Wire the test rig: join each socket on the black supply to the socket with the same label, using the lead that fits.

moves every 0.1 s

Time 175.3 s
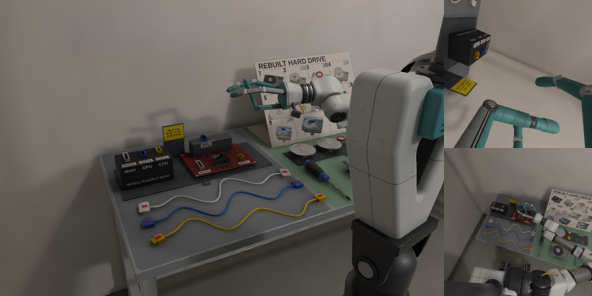C528 R510588495401506487492402519074t500553654i533519700m467519700e672569487

R481564497463507477500
R487554511479507476500e483500511
R495538528497505476500e486494510
R503516541512501477500e490489509
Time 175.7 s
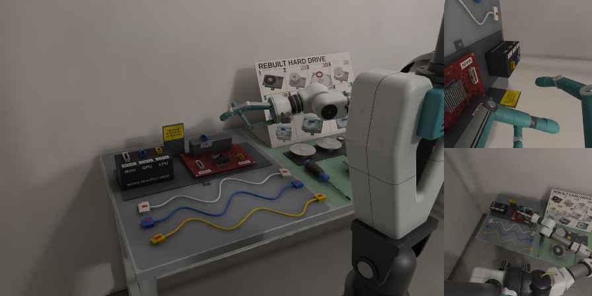C528 R507607501405530491470415542074t500553654i533519700m467519700e665571490

R511495546522496480500e494485508
R516479545526491483500e497485506
R520469538527487485500e499485505
R522465527525482487500e495486506
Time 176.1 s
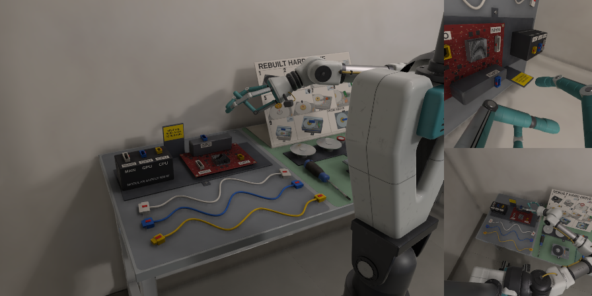C528 R513603516414550493450414512074t500553654i533519700m467519700e663566493

R521466512522477487500e491488508
R515473495516473487500e482490511
R505489475507470484500e467492517
R493510458498472479500e450492522
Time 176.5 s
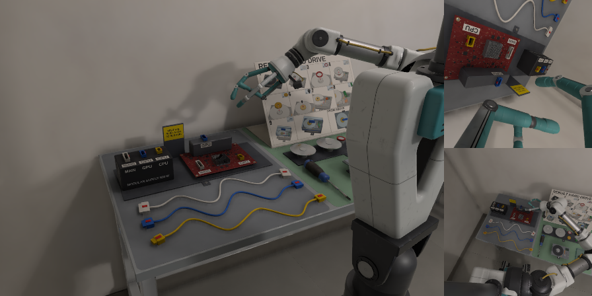C528 R518597513428565477438424481074t500553654i533519700m467519700e658563496

R484529448493477473500e439491523
R482540447492483469500e433487521
R486543451494488467500e433484517
R493541458497492466500e435480513
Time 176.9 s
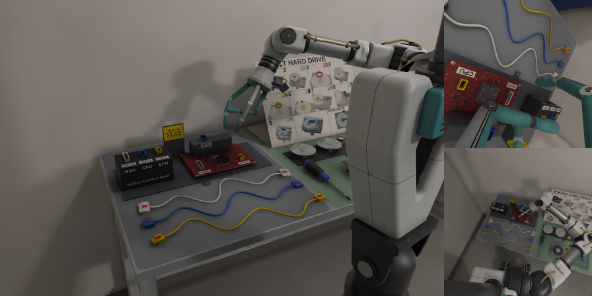C528 R515611495461582458420447472074t500553654i533519700m467519700e636559504

R499537467501495466500e437477509
R505532476505496466500e440474505
R510526484508497467500e443473501
R513520491511498469500e447472498
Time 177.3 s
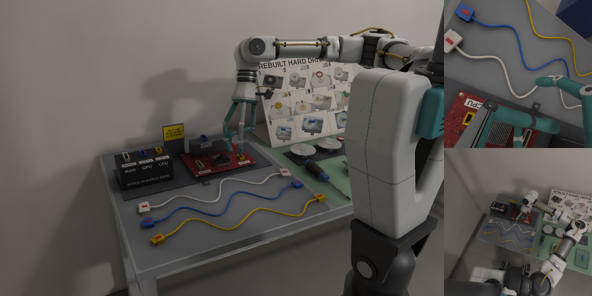C528 R519623487498592461407484467074t500553654i533519700m467519700e614550506

R515514498513499471500e451473496
R516508504515500473500e454471493
R517502509516501475500e458471491
R516497512517501477500e463474490
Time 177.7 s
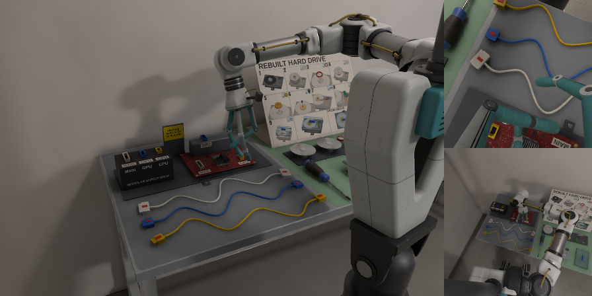C528 R527626490528593477408520467074t500553654i533519700m467519700e598540504

R516494513517502479500e465475489
R514491515516502481500e470479489
R512488516516502483500e471479488
R511486515515502485500e475480488
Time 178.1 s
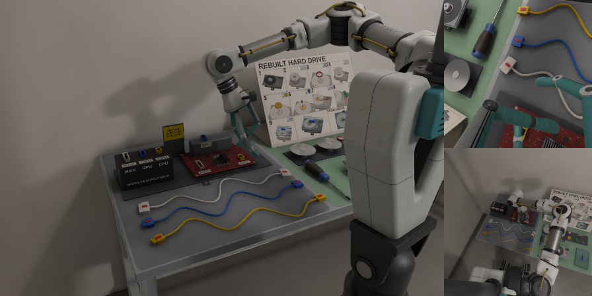C528 R533623497548587493414545476074t500553654i533519700m467519700e587532501

R510486515514502487500e479483489
R509486513513502489500e482485490
R507487511511502491500e485487491
R506488509509501493500
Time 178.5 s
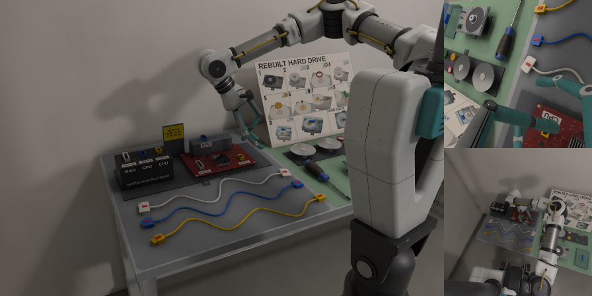C528 R537619502558581503420558484074t500553654i533519700m467519700e581526497

R503490507507501495500
R503492504505501496500
hold
R501497500502500499500
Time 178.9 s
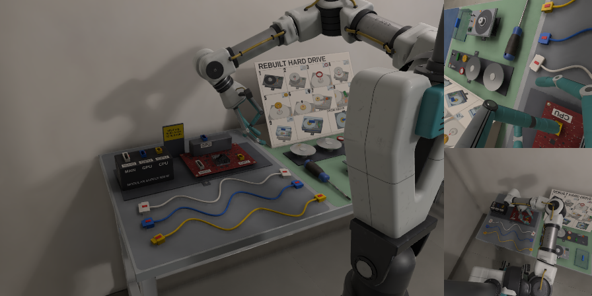C528 R538616504562578508423563489074t500553654i533519700m467519700e578524496

hold
hold
hold
R507507489
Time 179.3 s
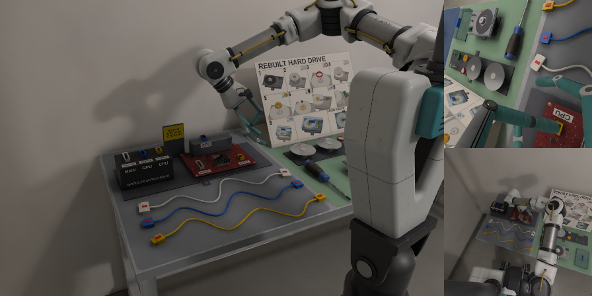C528 R538616504562578509423563490074t500553654i533519700m467519700e578524496

R515517479e508503505
R521527472e509509506
R521532471e506511505
R518533475
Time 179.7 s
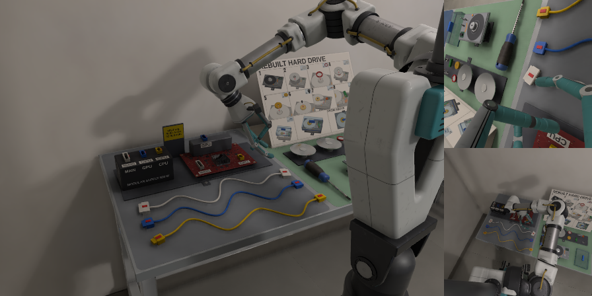C528 R545625496562578509423563490074t500553654i533519700m467519700e581526497

R514530480
R509520487
hold
hold
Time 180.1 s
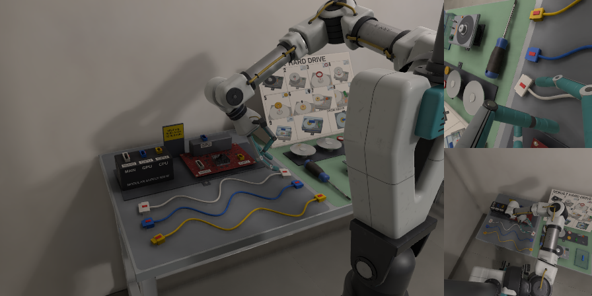C528 R548632492562578509423563490074t500553654i533519700m467519700e581530498

hold
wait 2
R506506500
R512514501500499500500
R517520502
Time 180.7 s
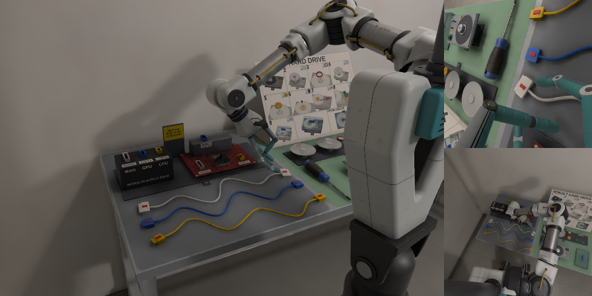C528 R549634492562578509423563489074t500553654i533519700m467519700e583531499

R516520501
R515518501
R512514500
R508509500
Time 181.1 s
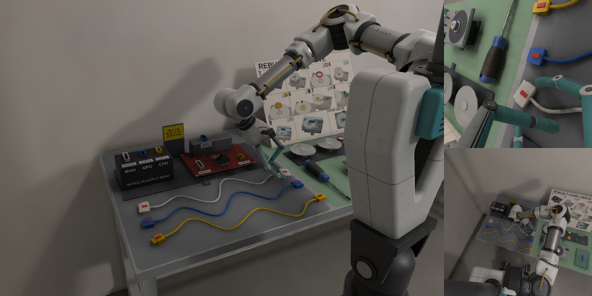C528 R555641493562578509423563489074t500553654i533519700m467519700e586534500

hold
hold
hold
Ri490494500m510494500
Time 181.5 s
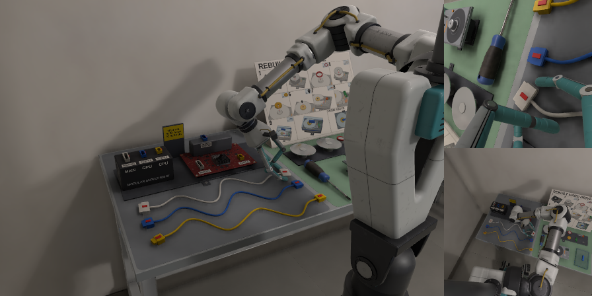C528 R556642493562578509423563489073t500553654i533519700m467519700e586535501

hold
Ri491494500m509494500
Ri492496499m509496499
Ri487495498m513495498
Ri485496497m515496497
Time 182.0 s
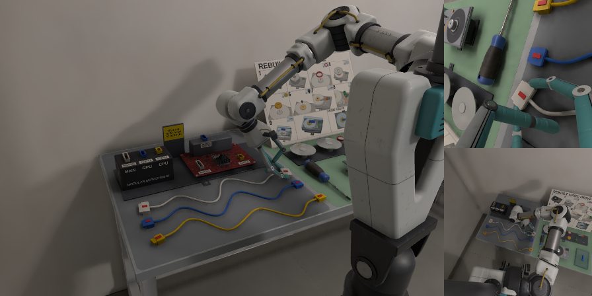C528 R556642493562578509423563489061t500553654i526512700m475512700e586535501

Ri483497496m517497496
Ri482500496m518499496
Ri481501496m519501496
hold
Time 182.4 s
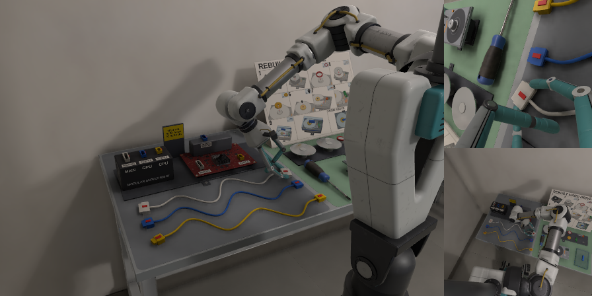C528 R556642493562578509423563489061t500553654i525514701m475513701e586535501

hold
hold
R502485491e503490500
R505472481e504481499
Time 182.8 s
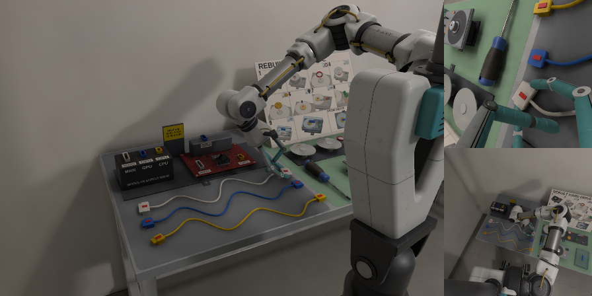C528 R556640492562578509423563489061t500553654i525514701m475514701e586534501

R509462467e508473499
R512461455e506472498
R512463447
R509466443500500500500
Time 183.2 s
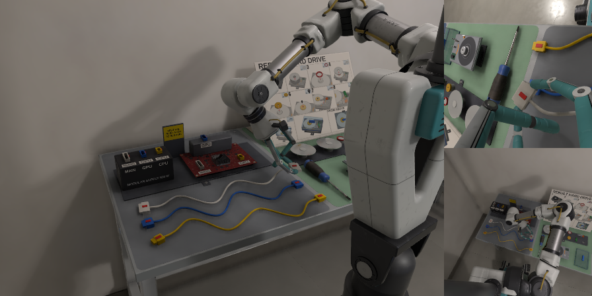C528 R560628477562578510423562489061t500553654i525514701m475514701e588525500

R501470443498500504500
R491473447495500509500
R479477453491499516500
R469481460488499521500
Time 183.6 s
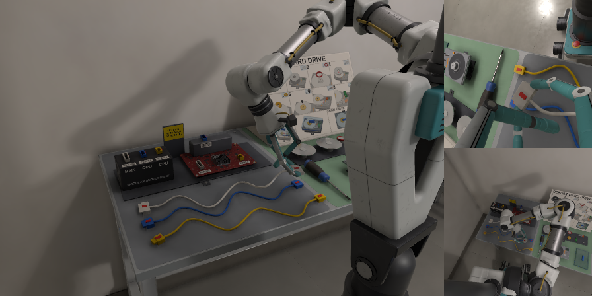C528 R555619459551586505416551484061t500553654i525514701m475514701e588519498

R460485468486498527500e529497508
R453488476485497531500
R450492488485496534500
R449496500486496536500
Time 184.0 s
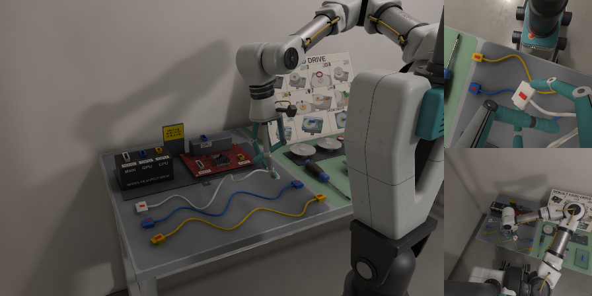C528 R537617451517598491404514475061t500553654i525514701m475514701e598519501

R452501514487496537500
R456504525487496538500
R461506534489496539500e573546508
R464509541490496539500e571547502
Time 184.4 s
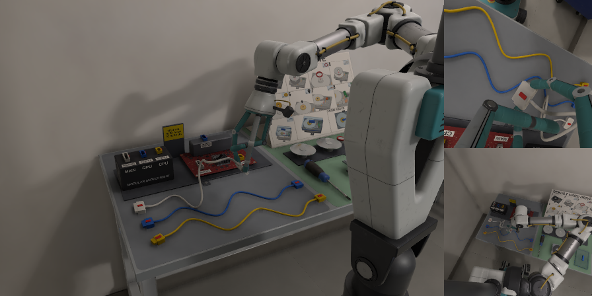C528 R519618459474594476410468472061t500553654i525514701m475514701e620532506

R467511546492497538500e565547497
R469513548493498537500e555546493
R471514549494499534500e541542492
R472514549496499531500e526537493
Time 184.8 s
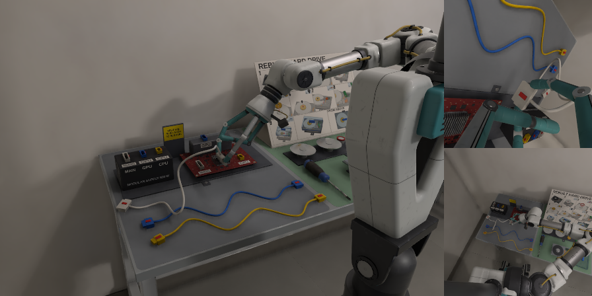C528 R506621475440573467432432474061t500553654i525514701m475514701e638547504

R471515548497500525500e508533496
R470516547498500519500e495531498
R470516544499501512500e482528500
R472517541e475524501
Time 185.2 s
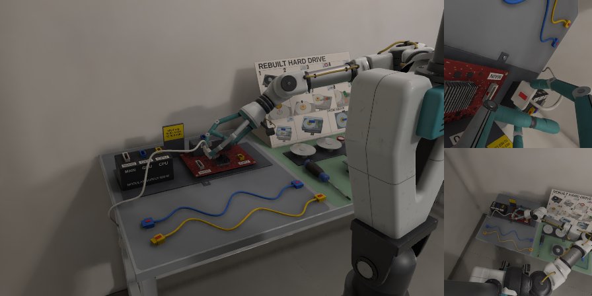C528 R495626492426557465448418476061t500553654i525514701m475514701e637558504

R476517534
R480517527
R488512516
R494505507
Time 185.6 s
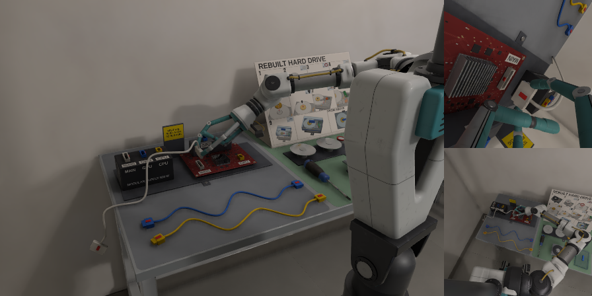C528 R489632501425557466449418476061t500553654i525514701m475514701e629564504

hold
hold
hold
hold
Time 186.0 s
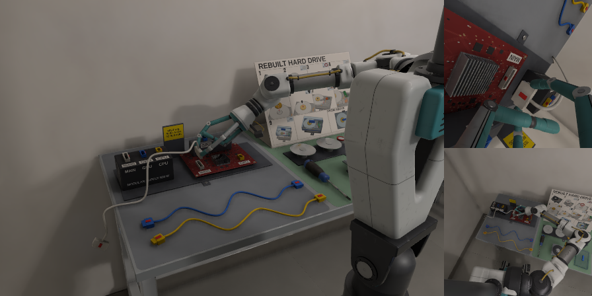C528 R489632501425557466449418476061t500553654i525514701m475514701e629565504

hold
hold
hold
hold
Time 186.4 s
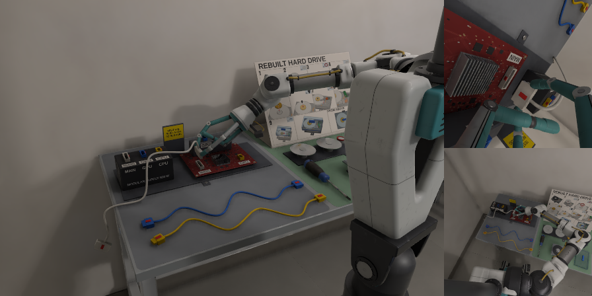C528 R489632501425557466449418476061t500553654i525514701m475514701e629565504

hold
hold
hold
hold
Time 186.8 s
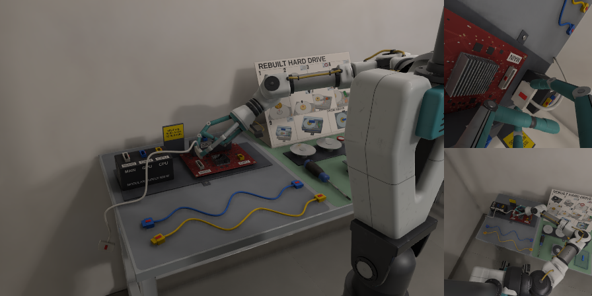C528 R489632501425557466449418476061t500553654i525514701m475514701e629565504

hold
hold
hold
hold
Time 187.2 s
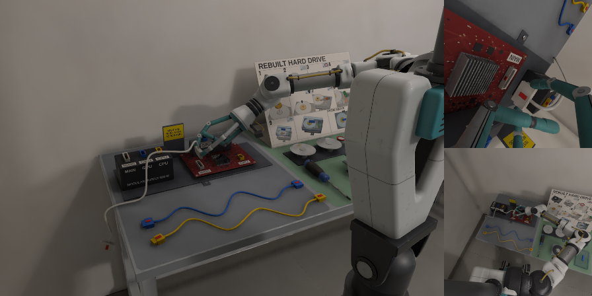C528 R489632501425557466449418476061t500553654i525514701m475514701e629565504

R501496498
R506485495501500498500
R513471491501500495500
R519459486502501491500e515462504
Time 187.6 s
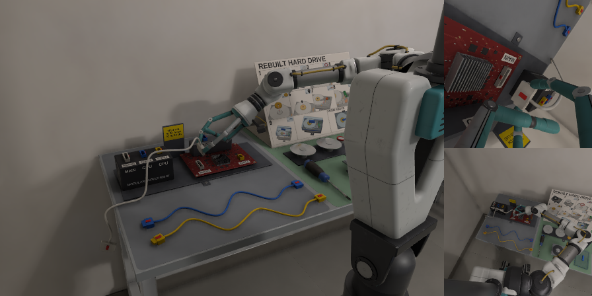C528 R492626500427560466446420475061t500553654i525514701m475514701e631561504

R523454481503501487500
R525453477505502483500
R526454475505503480500
R527455474506503478500
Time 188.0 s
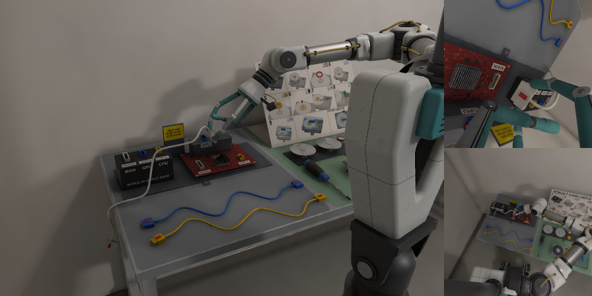C528 R501612493439574472431433473061t500553654i525514701m475514701e635545505

R528457473507503476500
R530460473507503476500e490452498
R531462472507503476500
R533465473507503478500
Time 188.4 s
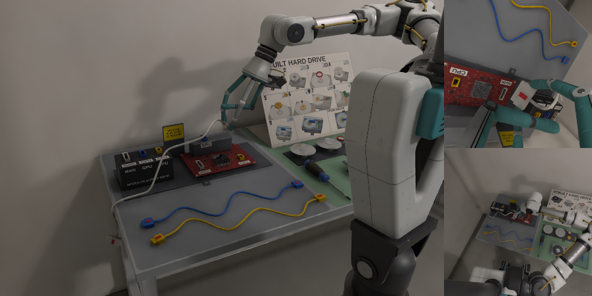C528 R513599484462590481414457472061t500553654i525514701m475514701e632529504

R535468473507503479500
R537471475506502482500
R540473476505501485500
R542476477e520481491
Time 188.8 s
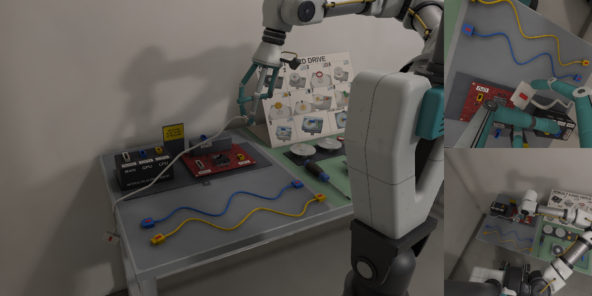C528 R527590477480597488407478472062t500553654i525516701m475514701e631517502

R542479480e533489491
R540483483e536493490
R534487486e532500492
R521492490e521502495
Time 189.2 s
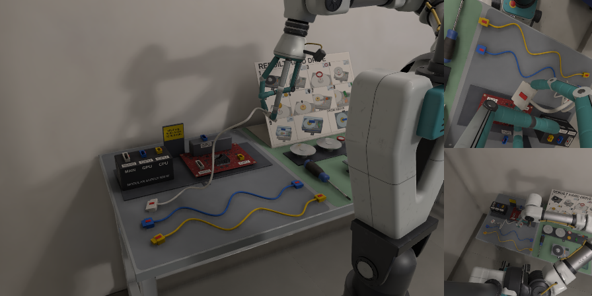C528 R540585471482598489406479471062t500553654i525515701m475514701e642514499

R510496494e511502497
Re504502499
R500499498500500499500
hold
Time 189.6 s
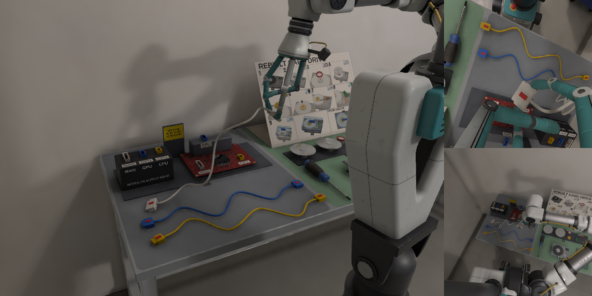C528 R542584471483598488406480471062t500553654i525515701m475514701e644514498

R499499498
hold
hold
hold
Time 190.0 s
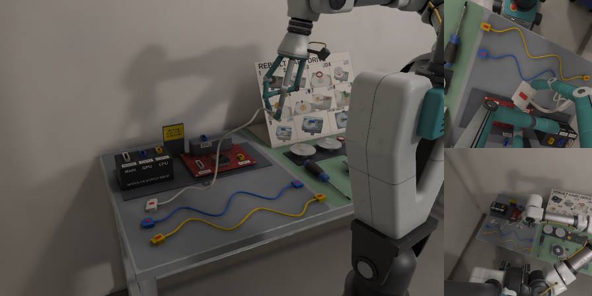C528 R542584470483598488406480471062t500553654i525515701m475514701e643513498

hold
hold
hold
hold
